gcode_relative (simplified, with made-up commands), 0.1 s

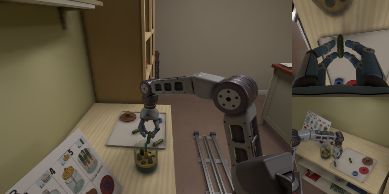R 803 48 79, -5 10 -99, 82 58 1, 23, tips 18 -20 147, 18 19 147, -18 16 149, -18 -15 149. Base. Camera 271 539 626, 68 -60 -42, -67 -74 -3

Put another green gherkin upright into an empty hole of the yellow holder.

G91 G1 X-10.7 Y10.1 Z9.9 A-0.8 B-0.5 C0.6 S23.2
